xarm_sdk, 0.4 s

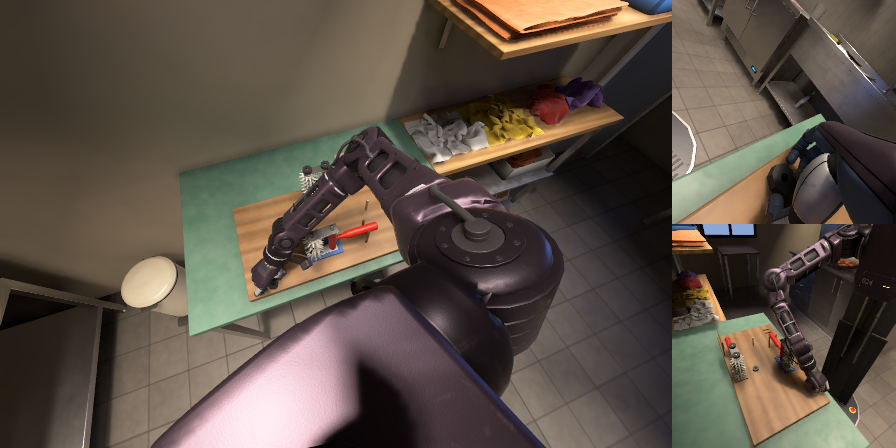R 348 -14 26, 0 0 -100, -7 100 0, 22, tips 13 15 90, 13 63 92, 5 37 62, -9 34 55, -18 33 50. Base. Head -39 62. Camera 101 -43 710, 37 -30 -88, -64 -77 0
arm.set_servo_cartesian([347.8, -14.0, 26.4, 180.0, -0.1, -176.0])
arm.set_gripper_position(234)
arm.move_thumb(13.3, 15.2, 90.4)
arm.move_index(13.5, 63.0, 91.6)
arm.move_middle(5.4, 36.8, 62.1)
arm.move_ring(-8.6, 34.2, 55.1)
arm.move_little(-17.6, 32.6, 49.7)
base.move(0.0, 0.0, 0.0)
head.move(-39.4, 61.6)

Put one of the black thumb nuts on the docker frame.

arm.set_servo_cartesian([347.8, -14.2, 20.6, 179.9, -0.2, -176.4])
arm.set_gripper_position(235)
arm.move_thumb(13.9, 15.3, 90.3)
arm.move_index(13.3, 62.9, 91.6)
arm.move_middle(5.4, 36.9, 62.2)
arm.move_ring(-8.7, 34.4, 54.7)
arm.move_little(-17.3, 32.5, 49.6)
base.move(0.0, 0.1, 0.0)
